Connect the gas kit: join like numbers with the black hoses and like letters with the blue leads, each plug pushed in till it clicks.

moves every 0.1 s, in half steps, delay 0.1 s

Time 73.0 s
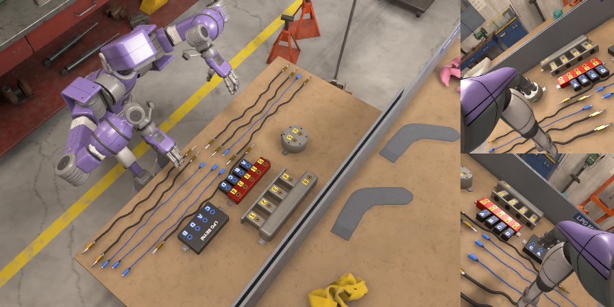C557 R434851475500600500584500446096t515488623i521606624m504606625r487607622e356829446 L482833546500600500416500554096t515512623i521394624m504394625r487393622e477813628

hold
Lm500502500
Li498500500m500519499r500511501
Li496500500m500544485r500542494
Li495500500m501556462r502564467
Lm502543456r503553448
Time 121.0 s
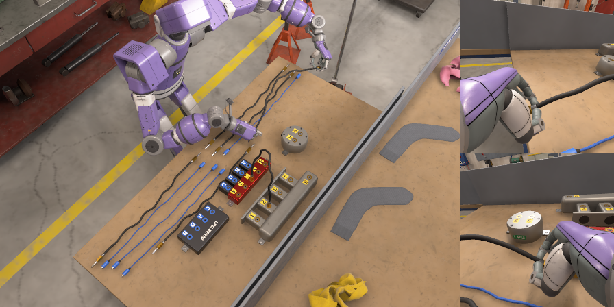C557 R518895535543575549575500434000t518538605i519556607m506544563r490543556e409887515 L591895622460577451422500563000t518463605i519445607m507456563r490458556e525834677

R496478452512508491500 L466472408494496504500
R498480454510506490500 L464472410496496504500
R502482456508506490500 L464472410496494504500
R504482458508508490500 L462472410496494502500e504492496
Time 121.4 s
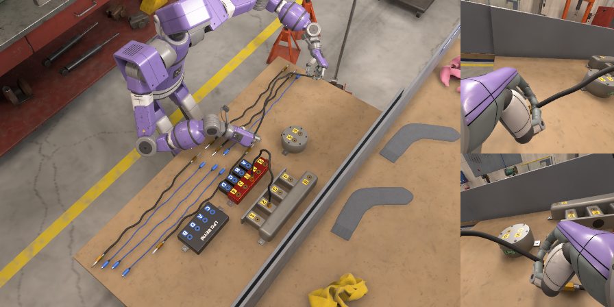C557 R518890525552567553572500430000t518538605i519556607m506544563r490543556e404886512 L583889602458573446421500561000t518463605i519445607m507456563r490458556e525832679

R506480460508508490500 L460474410494494504500e508494490
R506484464506506492500 L460474412494492504500e511494488
R507488468506506494500 L461480422494492504500
R507488472506506494500 L467480432494494504500
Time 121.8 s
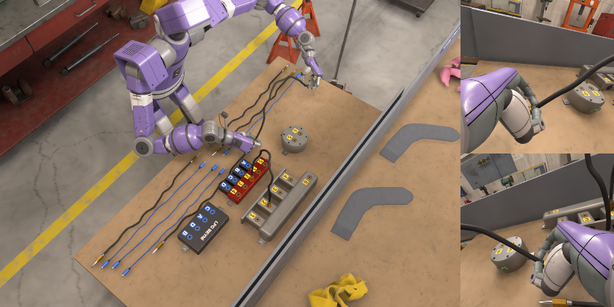C557 R519886517559560555568500427000t518538605i519556607m506544563r490543556e403884510 L575884583459570441418500557000t518463605i519445607m507456563r490458556e526831677

R507490480 L476486451496496504500
R505496488500502498500 L485494469498496502500
L493496486
R500500500
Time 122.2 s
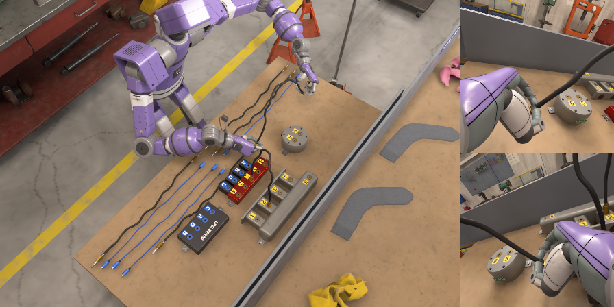C557 R521884512562557554566500425000t518538605i519556607m506544563r490543556e404884509 L570880571460567438416500554000t518463605i519445607m507456563r490458556e528831675

hold
hold
hold
hold
B500496500
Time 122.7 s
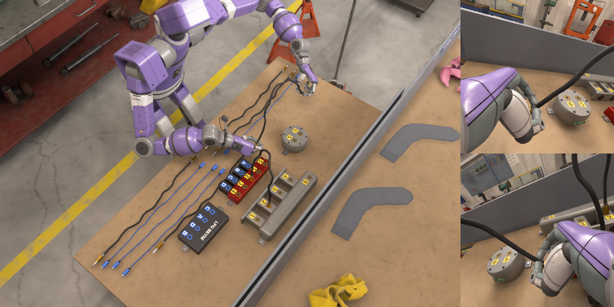C557 R521884512562556554566500425000t518538605i519556607m506544563r490543556e404884509 L569880571460567437416500553000t518463605i519445607m507456563r490458556e528831675

B500489500
B501482500
B501476500
B501471499
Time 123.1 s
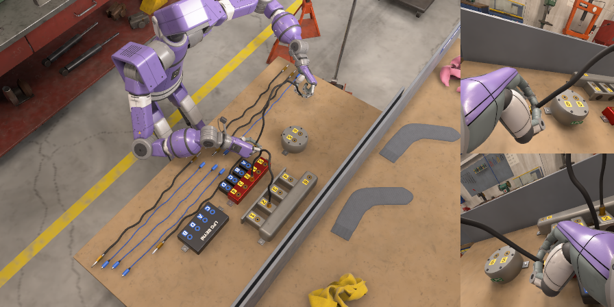C557 R518884509562557554566500425000t518538605i519556607m506544563r490543556e401884506 L567880568460567437416500553000t518463605i519445607m507456563r490458556e526831671

B501468499
B501467500
B501467500
B501471500
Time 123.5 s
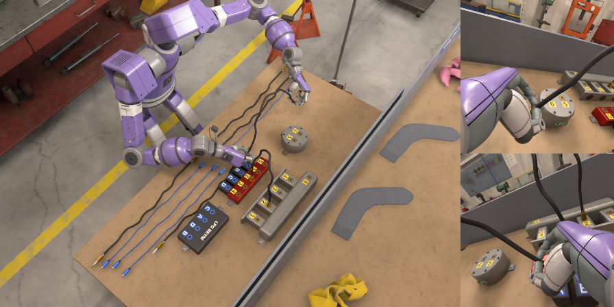C557 R510884498562557554566500425000t518538605i519556607m506544563r490543556e393884495 L559880557460567437416500554000t518463605i519445607m507456563r490458556e518831660

B501475500
B501480500
B501487499
hold
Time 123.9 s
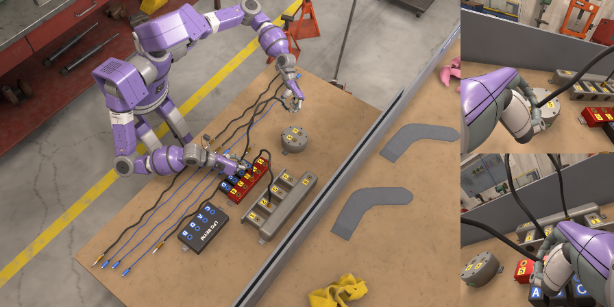C557 R503884489562556554566500425000t518538605i519556607m506544563r490543556e386884486 L552880547460567437416500554000t518463605i519445607m507456563r490458556e511831651

R504500502500500500500
hold
hold
hold
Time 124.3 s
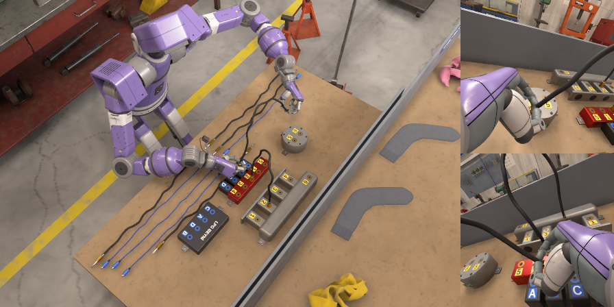C557 R503884488562556554566500425000t518538605i519556607m506544563r490543556e385884485 L552880546460567437416500554000t518463605i519445607m507456563r490458556e510831650

hold
hold
R502498496 L494498490498498500500
R504498490502502498500 L487494475496498502500
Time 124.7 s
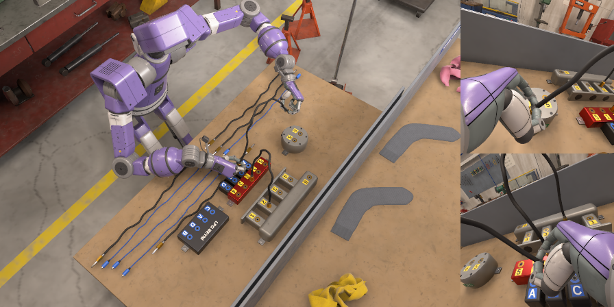C557 R503884488562556554566500425000t518538605i519556607m506544563r490543556e385884485 L551880546460567437416500554000t518463605i519445607m507456563r490458556e510831650

R507496482504504494500 L476490457494496504500
R511496478504504494500 L469488441492492506500
R515494473506504492500 L461486430490490508500
R517496469506504492500 L457484424488490507500
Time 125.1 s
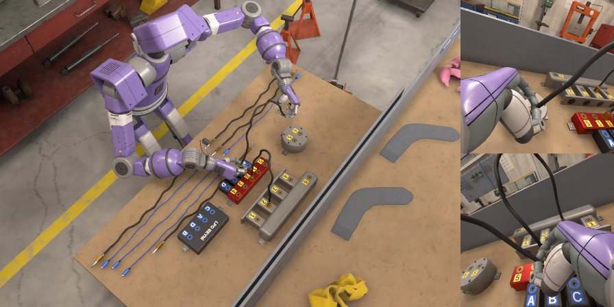C557 R504883484565553554564500423000t518538605i519556607m506544563r490543556e386884485 L547878537461563433414500551000t518463605i519445607m507456563r490458556e512832647

R517498467506506492500 L454482418484490509500e512540462
R519500467506506490500 L452482412479490511500
R519504467506506490500 L456484418477490511500
R517506471506506490500 L463484430480492509500
